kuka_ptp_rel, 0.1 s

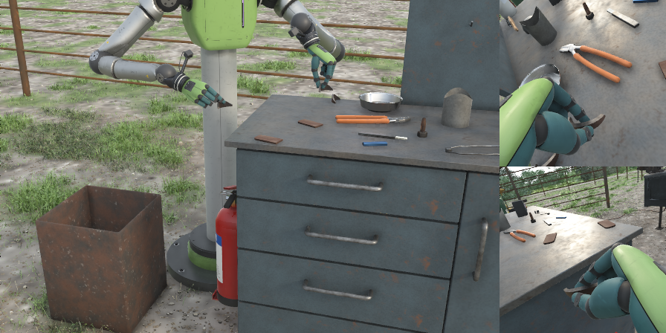R joints -9 48 -19 122 50 -22 45, 442 -144 915, 17 79 -59, 97 -5 22, 0, tips 15 40 124, 17 55 126, 7 45 62, -10 43 56, -22 41 51. L joints 44 29 -44 110 18 -109 82, 558 178 970, 5 -11 -99, -77 -63 4, 0, tips 15 -40 124, 16 -56 125, 6 -45 63, -10 -43 56, -22 -42 51. Camera 2200 -747 1409, -86 35 -37, 37 93 0

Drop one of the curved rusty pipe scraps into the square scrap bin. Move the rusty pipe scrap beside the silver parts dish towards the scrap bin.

R: PTP_REL {A1 -5.46, A2 -1.70, A3 4.45, A4 0.48, A5 -2.76, A6 1.21, A7 1.08}
L: PTP_REL {A1 -0.69, A2 -0.64, A3 -1.65, A4 1.76, A5 -0.61, A6 0.65, A7 -1.04}
L: GRIP(0.3)
